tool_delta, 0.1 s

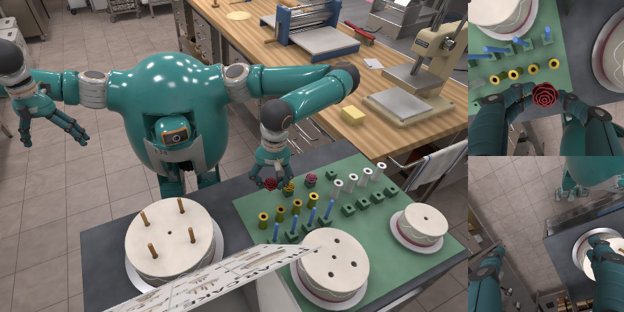R -490 489 558, 0 100 0, 100 0 8, 126, tips 0 -75 146, 12 74 147, -12 74 147. L 86 610 499, 1 100 0, -100 1 -10, 31, tips 0 24 145, 12 -24 146, -12 -24 147. Base. Camera 786, -2 71 71, 100 2 0

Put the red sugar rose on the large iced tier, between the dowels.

R500500501500500500500 L519550493499500497485t500490497i500508498m500509497
